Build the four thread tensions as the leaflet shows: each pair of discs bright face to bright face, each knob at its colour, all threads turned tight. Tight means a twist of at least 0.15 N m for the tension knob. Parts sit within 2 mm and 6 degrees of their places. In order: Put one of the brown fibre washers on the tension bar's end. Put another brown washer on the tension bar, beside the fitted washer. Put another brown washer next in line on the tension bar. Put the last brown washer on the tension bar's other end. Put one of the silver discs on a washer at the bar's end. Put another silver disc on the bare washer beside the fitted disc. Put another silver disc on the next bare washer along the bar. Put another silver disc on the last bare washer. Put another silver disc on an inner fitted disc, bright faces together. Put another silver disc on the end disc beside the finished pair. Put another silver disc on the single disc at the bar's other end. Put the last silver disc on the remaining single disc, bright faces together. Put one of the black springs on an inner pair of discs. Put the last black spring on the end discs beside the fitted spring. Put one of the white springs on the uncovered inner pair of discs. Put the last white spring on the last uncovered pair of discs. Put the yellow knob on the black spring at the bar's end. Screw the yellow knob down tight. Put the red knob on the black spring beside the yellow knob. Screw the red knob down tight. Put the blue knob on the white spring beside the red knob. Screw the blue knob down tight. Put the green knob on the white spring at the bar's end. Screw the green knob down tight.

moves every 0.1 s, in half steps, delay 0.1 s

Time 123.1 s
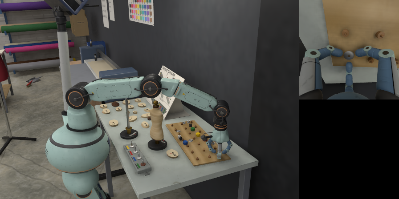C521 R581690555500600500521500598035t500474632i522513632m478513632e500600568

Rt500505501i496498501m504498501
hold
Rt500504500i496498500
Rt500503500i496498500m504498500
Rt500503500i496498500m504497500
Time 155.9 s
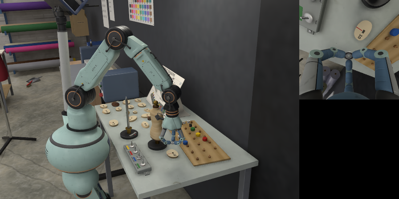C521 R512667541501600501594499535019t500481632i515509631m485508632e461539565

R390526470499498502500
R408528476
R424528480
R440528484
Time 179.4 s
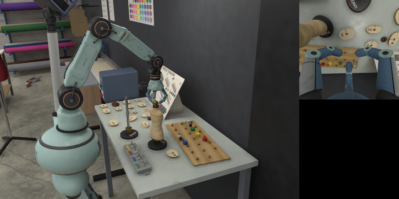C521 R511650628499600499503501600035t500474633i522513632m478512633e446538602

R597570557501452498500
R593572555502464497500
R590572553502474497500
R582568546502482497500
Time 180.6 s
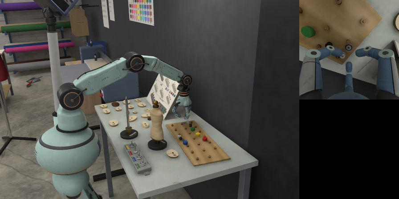C521 R546681650499600500468500595035t500474633i522513632m478512633e475582617

hold
hold
hold
R499510497500496500500
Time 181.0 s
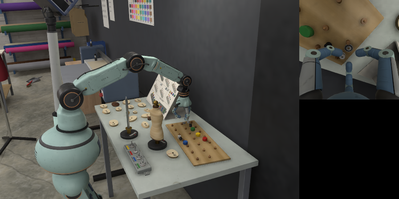C521 R546681650500600500466500594035t500474633i522513632m478512633e475582617

R498522496500492500500
R497532498500492500500
R498532499
R500528500
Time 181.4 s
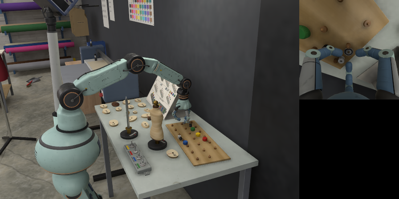C521 R546687649500600500462500593035t500474633i522513632m478512633e476584617

R500522500
R500514500
R500508500
hold
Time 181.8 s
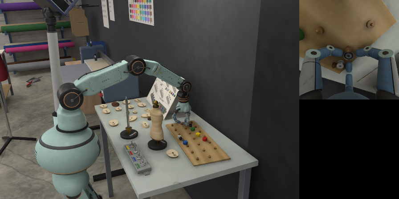C521 R546690649500600500462500593035t500474632i522513632m478513632e477586618

Rm499501500
hold
Ri501500501m499501501
Rt500505500i497498501m503498501
hold
Ri496498500m504498500
Rt500503500i496498500m504498500
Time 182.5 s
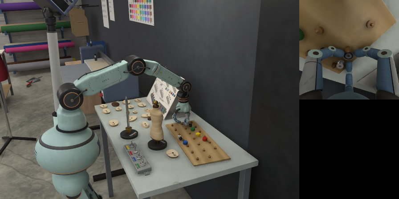C521 R546690649500600500462500593028t500479632i519511632m480511632e477586618

Ri496498500m504498500
Rt500503501i497498501m504498501
Rt500503501i497498501m504498501
Rt500498500i501500500m500500501
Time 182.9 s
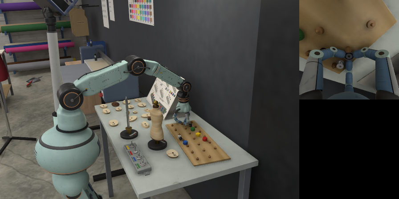C521 R546690649500600500462500593021t500481633i516510633m484509633e477586618

Rt500500499i498498498m502499498
Rt500502498i496497497m504498497
Ri496498498
Rt500503499
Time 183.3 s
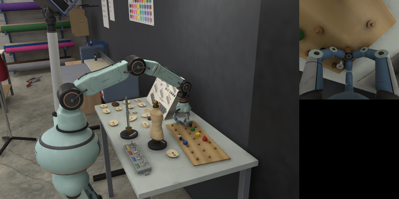C521 R546690649500600500462500593020t500481631i515509631m485509631e477586618

hold
Rm503498499
hold
R500504500
R500496500
R500486500
R500472500
R501462498t500503499i495498498m504497498
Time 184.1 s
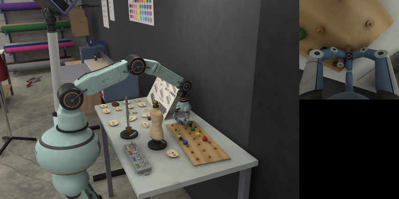C521 R546687649500600500462500593019t500482632i515509631m485509632e476584617

R499460490t500503498i495497497m505496497
R498460478500502500500t500504498i494497497
R499458458499504502500m506496496
R500454438499508502500
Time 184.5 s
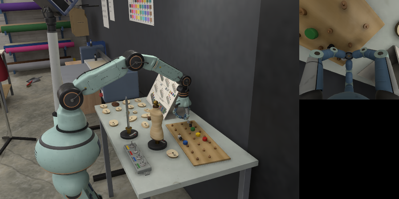C521 R545677643500600500464500593019t500482632i515508632m485508632e474577614

R503454421500510500500
R503458410500512500500
R503462398499516502500
R504468392499518502500
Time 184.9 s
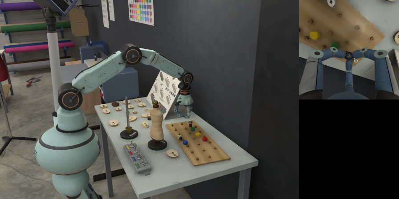C521 R546669625500600500473500596019t500482632i515508632m485508632e473567604

R504474383500522500500
R503480377498528499500
R500488378497532501500
R496494381499534502500
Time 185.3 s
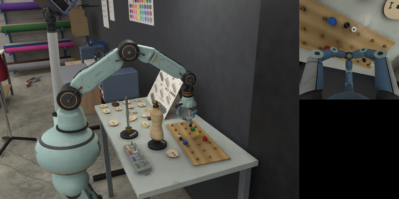C521 R547664596500600500496500600019t500482632i515508632m485508632e472561591

R489500386499538502500
R481504395498540499500
R473504402498542499500
R464504409500542500500
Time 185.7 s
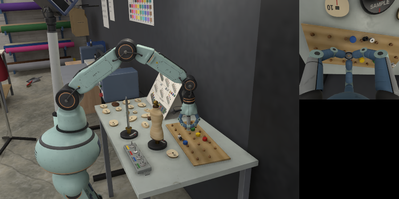C521 R543665573500600500526500597019t500482632i515508632m485508632e470557579

R453504416499544502500
R445502423499546502500
R433500428499546502500
R426496435498544499500
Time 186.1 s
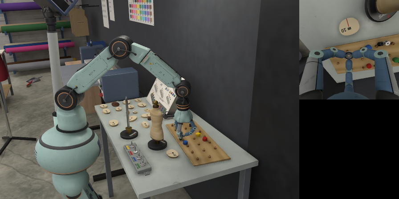C521 R530665557500600500557500582019t500482632i515508632m485508632e464551571

R420496446498542499500
R420496459499538502500
R417496472499536502500
R419496482499532502500
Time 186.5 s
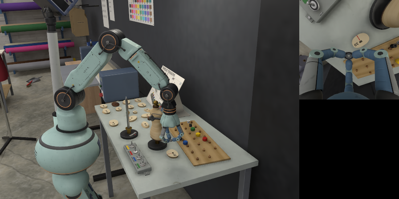C521 R512665548501600500578500562019t500482632i515508632m485508632e455543567

R419500493499528502500
R422504504499526502500
R422508516500522500500
R422510525502518501500
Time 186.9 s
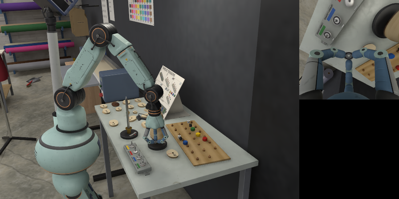C521 R495666549501600500588499547019t500482632i515508632m485508632e446536568

R423516535501518503500
R426522541499516502500
R433526545499512502500
R445530545500508500500
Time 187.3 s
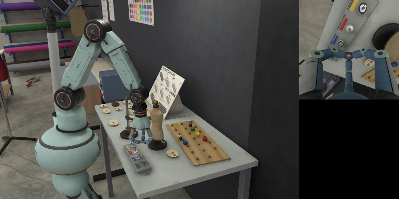C521 R481670557500600499592500538019t500482632i515508632m485508632e441533571

R459532536502506501500
R472530525
R488526514
R497520505500500500500
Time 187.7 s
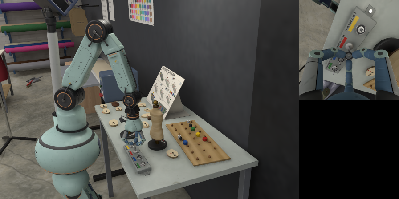C521 R474677563500600500593500536019t500482632i515508632m485508632e444534573

R500512500
R500506500
hold
hold
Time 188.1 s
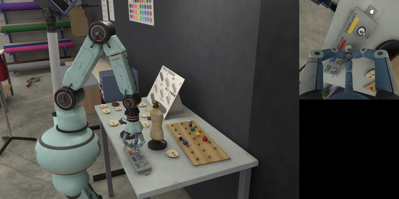C521 R474679563500600500593500536019t500482632i515508632m485508632e446535572

hold
R500502500
R500504500
R500504500
R500506500
R500506500
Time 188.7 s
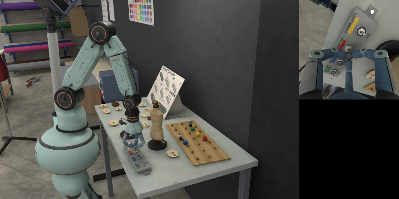C521 R474680563500600500593500536019t500482632i515508632m485508632e446536572

R500506500
R500506500
R500506500
hold
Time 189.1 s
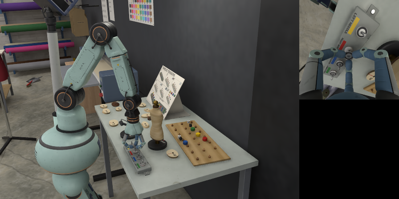C521 R474681563500600500593500536019t500482632i515508632m485508632e448537572

hold
hold
R500504500
R500508500
R500510500
